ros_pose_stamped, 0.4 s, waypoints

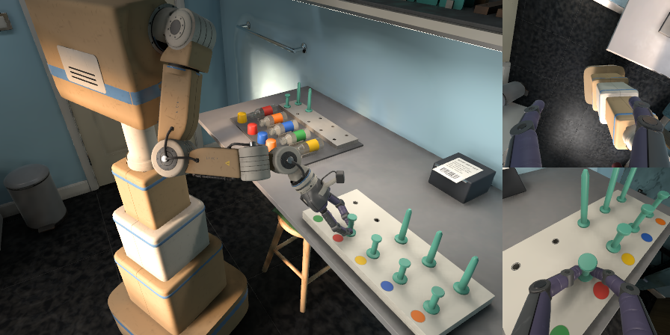R 66 -709 50, 23 -67 -71, -94 -34 3, 11, tips 0 -15 145, 0 13 146. L 272 213 200, 0 0 -100, 0 -100 0, 126, tips 0 75 146, 0 -74 147. Base. Camera -563 -919 671, 64 52 -57, 61 -79 -4
right_pose: {position: {x: 0.0660, y: -0.7093, z: 0.0498}, orientation: {x: 0.760, y: -0.525, z: 0.307, w: 0.229}}
right_gripper: {position: 0.0109}
right_thumb: {thumb_x: 0.0000, thumb_y: -0.0145, thumb_z: 0.1454}
right_index: {index_x: 0.0000, index_y: 0.0130, index_z: 0.1455}
left_pose: {position: {x: 0.2718, y: 0.2132, z: 0.2003}, orientation: {x: -1.000, y: 0.000, z: 0.001, w: 0.000}}
left_gripper: {position: 0.1261}
left_thumb: {thumb_x: 0.0000, thumb_y: 0.0746, thumb_z: 0.1460}
left_index: {index_x: 0.0000, index_y: -0.0740, index_z: 0.1466}
base: {forward: 0.0000, left: 0.0000, turn_left: 0.000}

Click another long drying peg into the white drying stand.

right_pose: {position: {x: 0.0890, y: -0.6604, z: 0.0838}, orientation: {x: 0.780, y: -0.491, z: 0.323, w: 0.216}}
right_gripper: {position: 0.0267}
right_thumb: {thumb_x: 0.0000, thumb_y: -0.0220, thumb_z: 0.1459}
right_index: {index_x: 0.0000, index_y: 0.0223, index_z: 0.1468}
left_pose: {position: {x: 0.2716, y: 0.2146, z: 0.2000}, orientation: {x: -1.000, y: 0.000, z: 0.001, w: 0.000}}
base: {forward: 0.0000, left: 0.0001, turn_left: 0.000}
